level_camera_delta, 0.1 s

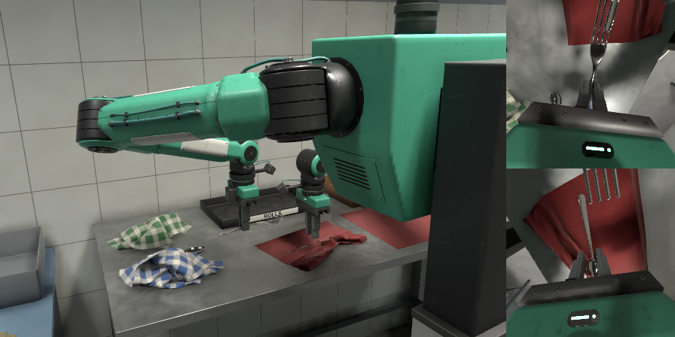R 159 514 1142, 1 100 0, -40 1 92, 22. L -36 463 1083, 1 100 0, 41 0 -91, 8. Base. Camera 567, -1 27 96, 100 3 0

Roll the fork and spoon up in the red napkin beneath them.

R504498506500500500506 L500500500500500500498
